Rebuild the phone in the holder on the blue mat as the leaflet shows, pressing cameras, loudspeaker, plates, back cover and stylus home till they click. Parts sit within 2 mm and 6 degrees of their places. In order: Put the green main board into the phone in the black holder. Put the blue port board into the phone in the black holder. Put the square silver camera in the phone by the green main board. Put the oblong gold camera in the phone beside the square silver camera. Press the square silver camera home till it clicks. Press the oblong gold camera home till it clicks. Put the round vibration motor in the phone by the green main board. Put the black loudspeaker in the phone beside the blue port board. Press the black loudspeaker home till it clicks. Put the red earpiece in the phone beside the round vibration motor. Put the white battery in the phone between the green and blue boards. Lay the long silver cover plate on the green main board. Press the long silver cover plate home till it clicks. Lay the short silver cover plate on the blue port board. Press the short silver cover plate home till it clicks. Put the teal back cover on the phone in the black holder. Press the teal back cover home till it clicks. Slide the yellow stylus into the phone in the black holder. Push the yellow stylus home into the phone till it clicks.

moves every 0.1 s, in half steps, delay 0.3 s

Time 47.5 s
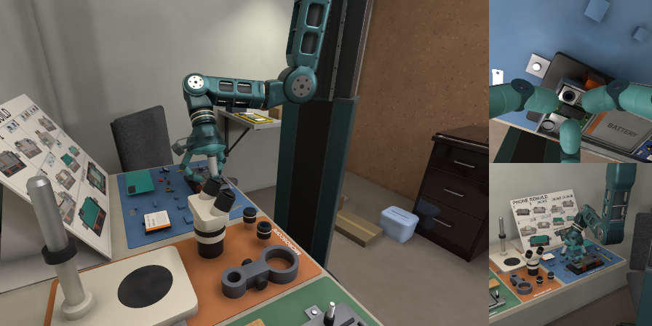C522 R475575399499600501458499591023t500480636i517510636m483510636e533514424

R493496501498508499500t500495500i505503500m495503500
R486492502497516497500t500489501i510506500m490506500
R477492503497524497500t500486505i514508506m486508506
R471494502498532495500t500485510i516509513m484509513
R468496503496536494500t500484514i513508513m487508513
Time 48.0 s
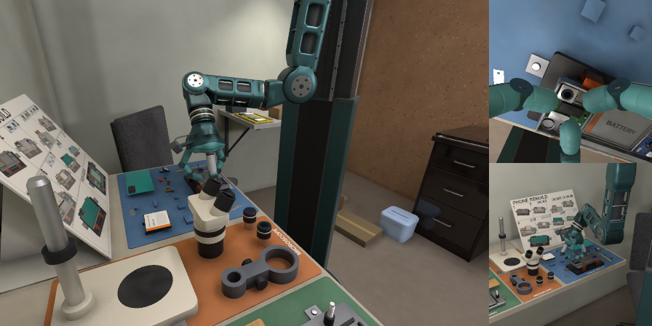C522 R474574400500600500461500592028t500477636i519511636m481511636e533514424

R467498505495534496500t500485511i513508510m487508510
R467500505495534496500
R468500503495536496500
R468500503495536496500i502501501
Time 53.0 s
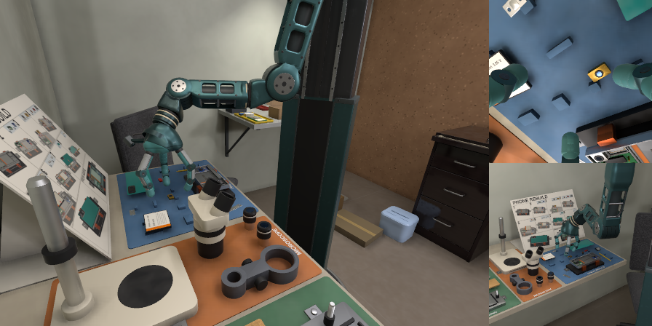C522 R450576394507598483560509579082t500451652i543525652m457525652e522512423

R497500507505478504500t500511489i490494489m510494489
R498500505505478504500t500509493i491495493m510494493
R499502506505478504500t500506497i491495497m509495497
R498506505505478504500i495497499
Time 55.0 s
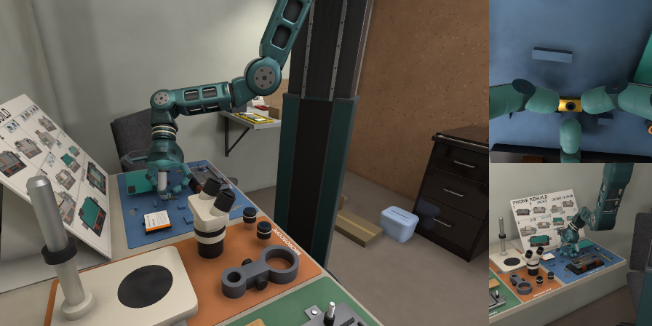C522 R449586399500600499491501600022t500481636i516510636m484510636e510509422

R497510503503506499500
R499510502
R502508501500502500500
R500504500
R500502500
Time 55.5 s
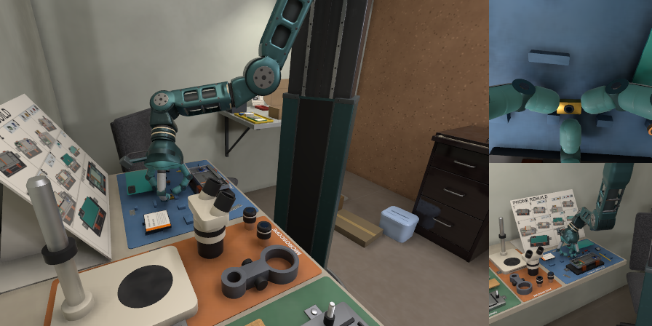C522 R448587400500600500493500600022t500481636i517510636m483510636e509509422

R500502500
hold
hold
hold
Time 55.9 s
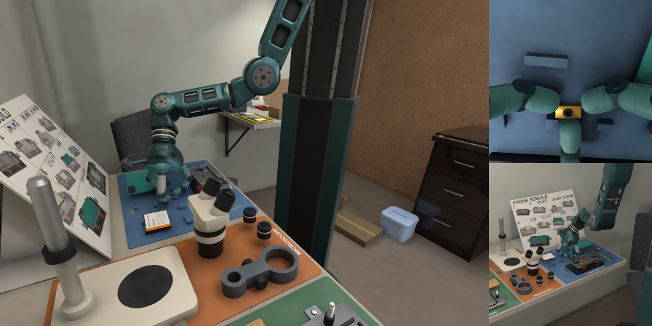C522 R448588400500600500494500600022t500481636i517510636m483510636e509509422

Rt500505500i496498500m504498500
hold
Rt500505500i496498500m504498500
Rt500499500i496498500m501500500
Rt500501499i499500499m501499499
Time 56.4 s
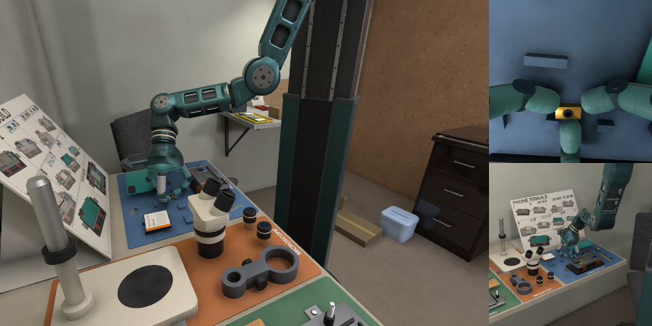C522 R448588400500600500494500600021t500481637i516509636m484509636e509509422

Rt500503497i497498497m504498497
Rt500503499i498499498
Rm503498498
R500496500t500502499
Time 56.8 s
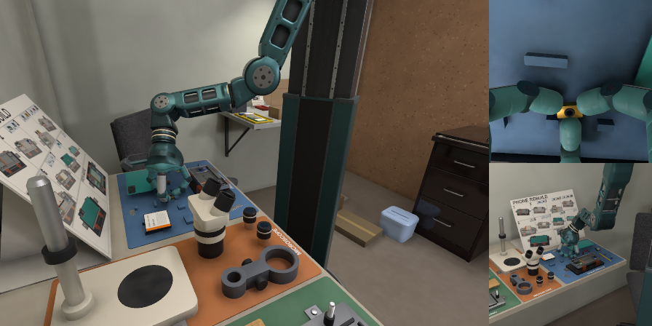C522 R448588400500600500494500600016t500484637i513508637m486508637e509509422

R500492500
R500484500500504500500
R500476500500510500500
R500470500500518500500
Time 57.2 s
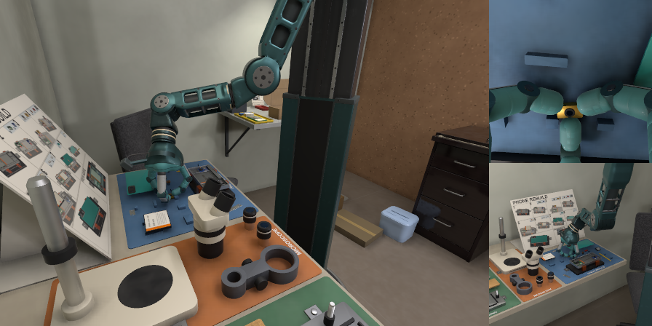C522 R448588400500600500494500600016t500484637i513508636m486508637e509509422

R500464500500526500500
R506462501500534500500
R517462501500536500500
R543472506500530500500
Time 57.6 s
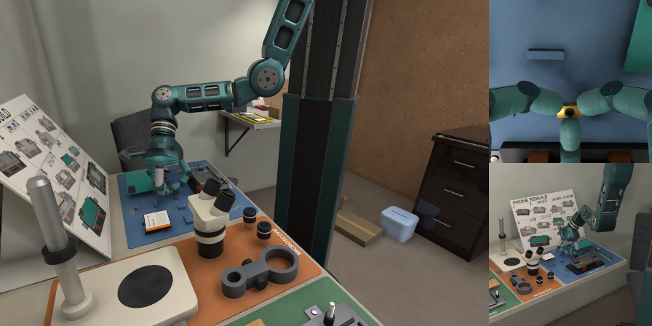C522 R448581400500600500507500600016t500484637i513508636m486508637e514510423

R576486512500520500500
R592496514499510502500
R592502514499500502500t500503497i497498498m504498498
R569504511500486500500
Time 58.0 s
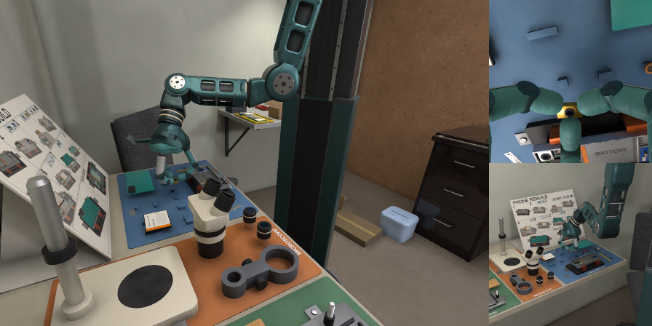C522 R455575401500600500527500596016t500484637i513508636m486508637e522512423

R534506506501474498500
R508508501501470498500t500503498
R498508499500472500500i498499499m503499499
R498504499500480500500
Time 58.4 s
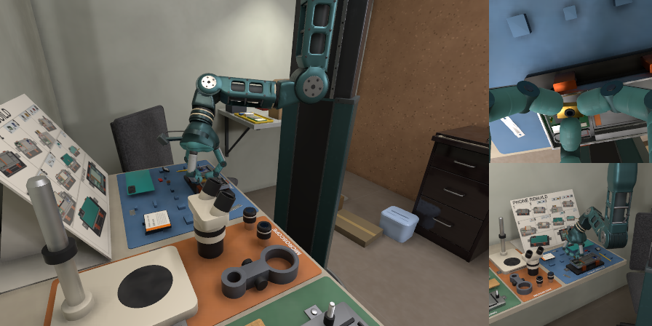C522 R472576404500600500520500598016t500484636i513508636m486508637e541514425

R500502500500486500500m503499498
Rt500502499m503499498
hold
hold
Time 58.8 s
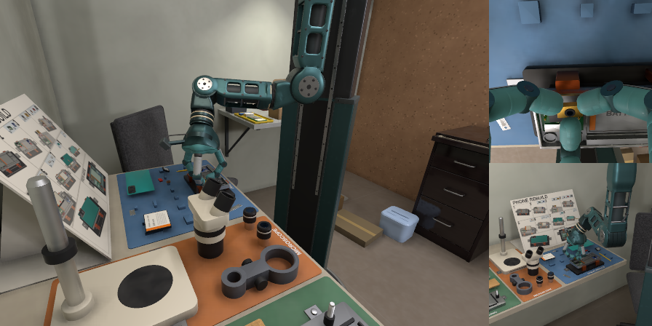C522 R472577404500600500505500600016t500484636i513508636m486508637e539514425

hold
R499506502501508498500
R498510504501516498500
R499508502m503499498
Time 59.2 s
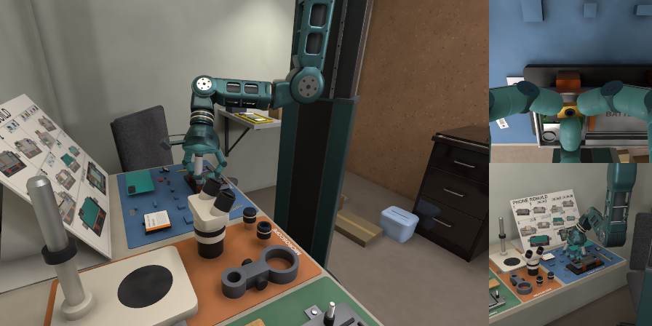C522 R472577404500600500503500600016t500484636i513508636m486508637e538514425

R500506500500504500500m503499499
R500504500i499499500m502499499
hold
Rt500501499
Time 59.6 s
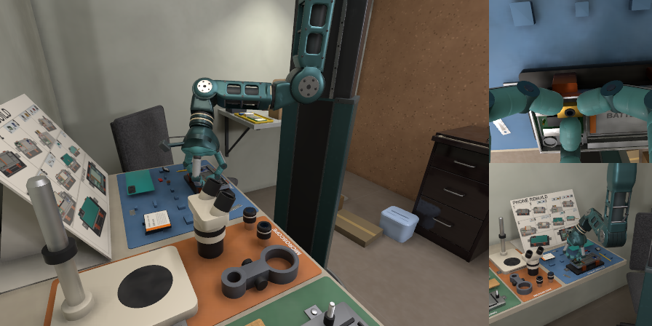C522 R472578404501600500511500599016t500484636i513508636m486508637e539514425

hold
hold
Rt500501500m501500500
Rt500500501i500500499
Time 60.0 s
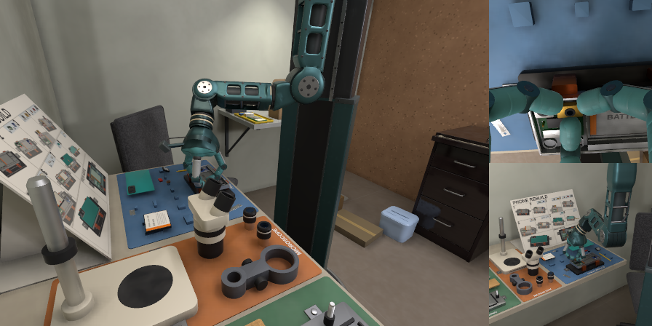C522 R472579404501600500511500599016t500484636i513508637m486508637e539514425

Rt500499500i501501500m499501500
Rt500498500i502501500m498501500
Rt500497500i503502501m497502500
Rt500497500i503502500
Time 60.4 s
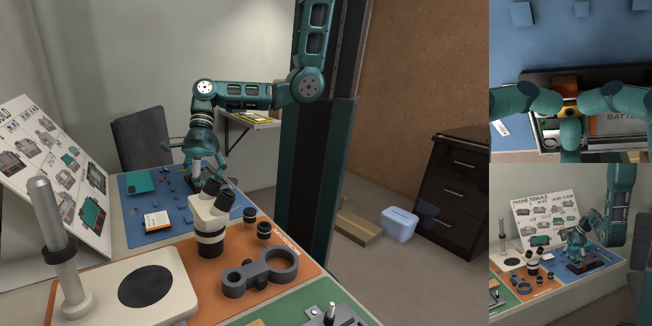C522 R472579404500600500511500599016t500484637i513508637m486508637e539514425

hold
Ri502501500
hold
hold
